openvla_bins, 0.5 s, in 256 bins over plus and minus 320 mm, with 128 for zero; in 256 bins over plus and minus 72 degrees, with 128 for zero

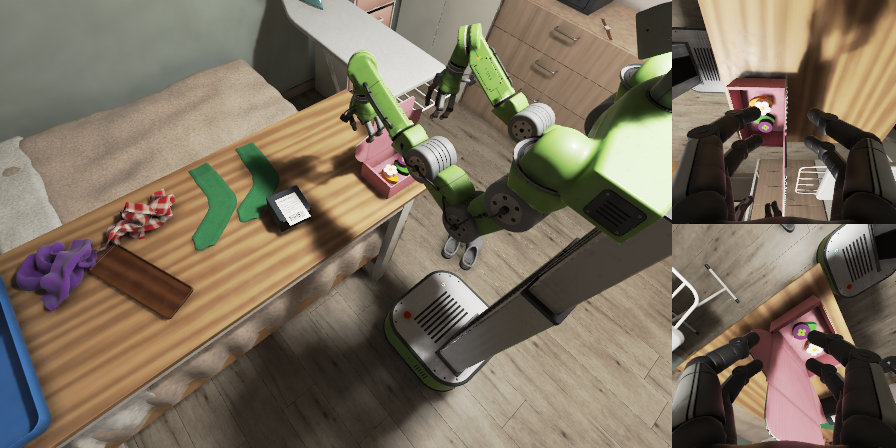R 352 -408 1243, -18 55 82, 11 84 -54, 52, tips 18 -34 146, 18 34 146, -18 34 146, -18 -34 146. L 98 -310 1156, 11 41 90, -63 -68 39, 51, tips 19 34 146, 18 -34 146, -18 -33 146, -18 33 146. Base. Camera 1057, 5 -53 -85

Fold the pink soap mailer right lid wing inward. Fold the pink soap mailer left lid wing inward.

112 114 133 129 95 90 107 128 128 128 128 128 128 128 128 128 128 128 128 128 128 128 128 128 128 105 128 128 128 128 128 128 128 128 128 128 128 128 128 128 128
